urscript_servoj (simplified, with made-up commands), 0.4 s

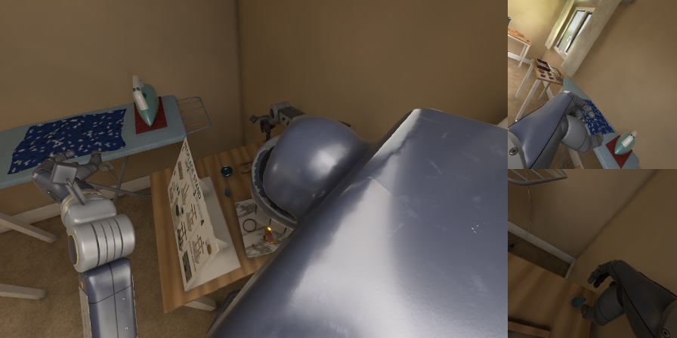R joints 87 67 -95 42 74 -33 6, 386 -736 827, 0 1 -100, 70 -72 -1, 41, tips 15 18 124, 24 75 125, 6 75 125, -10 40 66, -21 39 60. L joints -32 29 -18 103 -39 -60 111, 531 -127 1173, 62 -75 -23, -78 -61 -15, 19, tips 15 -23 125, 15 -71 126, 6 -43 75, -10 -41 66, -22 -39 59. Torso joints 632. Base. Head -60 52. Camera 70 -69 1486, 31 -53 -79, -87 -50 0
right: servoj([1.5267, 1.1688, -1.6581, 0.7321, 1.2885, -0.5790, 0.1045])
right: rq_move(145)
right: set_thumb([0.015, 0.018, 0.124])
right: set_index([0.024, 0.075, 0.125])
right: set_middle([0.006, 0.075, 0.125])
right: set_ring([-0.010, 0.040, 0.066])
right: set_little([-0.021, 0.039, 0.060])
left: servoj([-0.5618, 0.5095, -0.3184, 1.7992, -0.6831, -1.0458, 1.9439])
left: rq_move(204)
left: set_thumb([0.015, -0.023, 0.125])
left: set_index([0.015, -0.071, 0.126])
left: set_middle([0.006, -0.043, 0.075])
left: set_ring([-0.010, -0.041, 0.066])
left: set_little([-0.022, -0.039, 0.059])
set_torso([0.632])
set_base([0.000, 0.000, 0.0000])
set_head([-1.0476, 0.9070])

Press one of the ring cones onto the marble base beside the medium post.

right: servoj([1.5132, 1.1439, -1.6446, 0.6795, 1.3005, -0.5573, 0.0647])
right: rq_move(144)
right: set_ring([-0.010, 0.040, 0.067])
right: set_little([-0.021, 0.039, 0.059])
left: rq_move(203)
left: set_thumb([0.015, -0.023, 0.124])
left: set_middle([0.006, -0.043, 0.074])
left: set_ring([-0.010, -0.041, 0.065])
left: set_little([-0.021, -0.039, 0.059])
set_base([0.000, 0.000, 0.0002])
